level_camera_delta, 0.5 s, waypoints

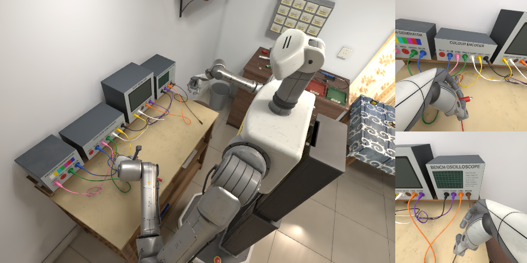R 74 841 1031, -24 83 -50, -72 19 67, 6, tips 17 34 123, 18 67 124, 7 47 80, -11 44 71. L -188 865 525, 36 76 53, 93 -24 -28, 0, tips 18 -40 122, 19 -61 124, 7 -48 68, -11 -46 60. Base. Camera 1744, 10 76 64, 99 -13 0

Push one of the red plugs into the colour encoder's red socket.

R551546444506401512499t501500500i500500500m500500500r500500500 L406488495496389505500t501489495i502510495m500500500r500500500 B500500500
